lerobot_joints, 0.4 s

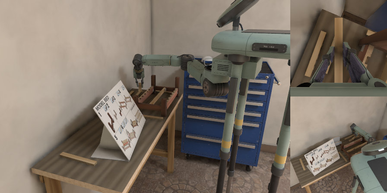R joints 47 100 -96 68 -103 85 77, 897 -232 96, 21 -37 -90, -82 -57 4, 23. Torso joints 620. Base. Camera -106 1187 660, 52 -77 -36, -83 -55 -2
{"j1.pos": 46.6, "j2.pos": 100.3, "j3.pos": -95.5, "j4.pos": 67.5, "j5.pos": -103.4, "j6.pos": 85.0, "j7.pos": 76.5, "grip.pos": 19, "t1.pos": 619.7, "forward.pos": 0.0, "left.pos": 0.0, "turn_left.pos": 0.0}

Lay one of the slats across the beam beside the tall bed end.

{"j1.pos": 54.9, "j2.pos": 103.6, "j3.pos": -91.8, "j4.pos": 77.7, "j5.pos": -100.5, "j6.pos": 82.9, "j7.pos": 60.4, "grip.pos": 1, "t1.pos": 619.7, "forward.pos": 0.0, "left.pos": 0.0, "turn_left.pos": 0.0}
